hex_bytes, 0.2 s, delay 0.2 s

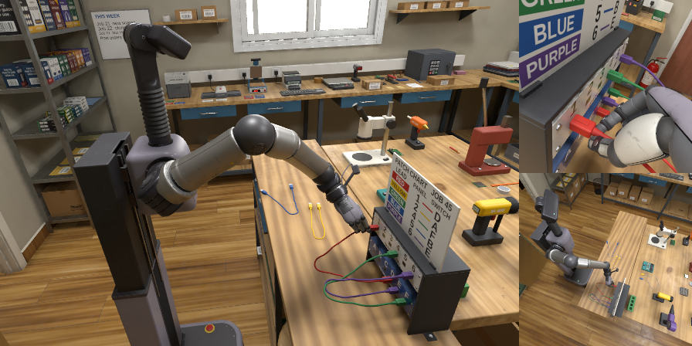R 282 575 716, 57 82 6, 10 0 -100, 0, tips 11 35 103, 13 48 105, 6 36 56, -8 35 50. Base. Camera 737, -2 47 88, 100 4 0

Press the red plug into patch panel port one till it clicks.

7F98227E8800800800D377FE81C7FF7FD81B8088017F7811800800800800800800
